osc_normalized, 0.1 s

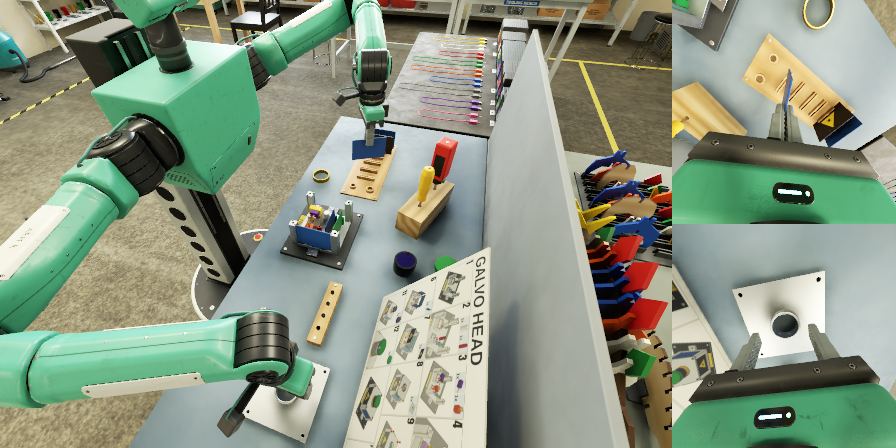R 516 -484 48, 0 1 -100, -100 0 0, 70. L 490 167 151, 0 0 -100, -46 89 0, 2. Base. Camera 669 -586 666, -24 61 -75, 94 33 -3

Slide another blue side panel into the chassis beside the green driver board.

[0.000, 0.000, 0.000, 0.000, 0.000, 0.000, -0.27, 0.008, -0.146, 0.018, -0.001, 0.001, 0.155, 1.00, 0.000, 0.000, 0.000]
